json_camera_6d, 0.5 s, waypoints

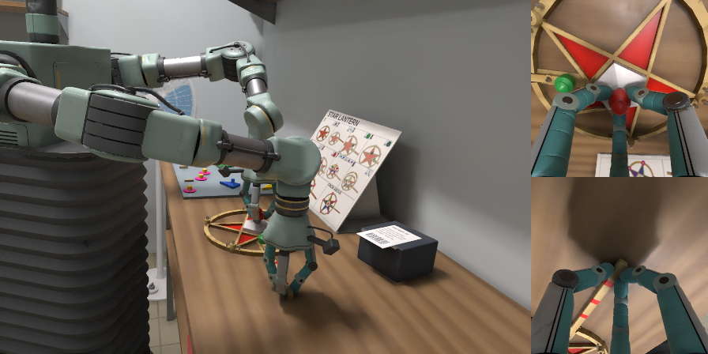R 36 203 750, -6 96 28, -96 2 -28, 7, tips 0 -17 146, 6 6 144, -6 6 143. L -18 93 1003, -6 96 28, -76 -22 62, 21, tips 0 18 146, 16 -9 146, -17 -10 145. Base. Camera 418, 6 -96 -28
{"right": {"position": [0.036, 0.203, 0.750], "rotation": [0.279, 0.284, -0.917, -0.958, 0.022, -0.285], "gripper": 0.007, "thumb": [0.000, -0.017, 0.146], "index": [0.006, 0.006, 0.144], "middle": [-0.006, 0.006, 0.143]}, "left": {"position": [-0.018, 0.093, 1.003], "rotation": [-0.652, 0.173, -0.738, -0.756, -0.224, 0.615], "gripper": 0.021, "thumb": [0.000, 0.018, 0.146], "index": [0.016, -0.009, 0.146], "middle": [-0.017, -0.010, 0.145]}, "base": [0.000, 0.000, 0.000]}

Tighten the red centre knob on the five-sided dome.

{"right": {"position": [0.036, 0.203, 0.750], "rotation": [0.280, 0.285, -0.917, -0.958, 0.022, -0.286], "gripper": 0.000, "thumb": [0.000, -0.002, 0.138], "index": [0.000, -0.004, 0.138], "middle": [-0.001, 0.000, 0.139]}, "left": {"position": [-0.018, 0.091, 1.002], "rotation": [-0.306, 0.248, -0.919, -0.950, -0.139, 0.279], "gripper": 0.029, "thumb": [0.000, 0.022, 0.146], "index": [0.019, -0.011, 0.146], "middle": [-0.019, -0.012, 0.146]}, "base": [0.000, 0.000, 0.000]}
